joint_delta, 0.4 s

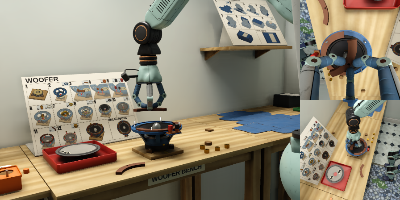R joints -18 31 96 -3 45 53, 486 162 150, 0 0 -100, 84 -54 0, 17, tips 0 -20 133, 12 8 132, -13 8 132. Torso joints 280. Base. Camera -349 746 321, 81 -57 -14, -58 -82 -3

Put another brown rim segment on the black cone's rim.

R589542439513516527485t500504498i499496499m501496498 B500500500
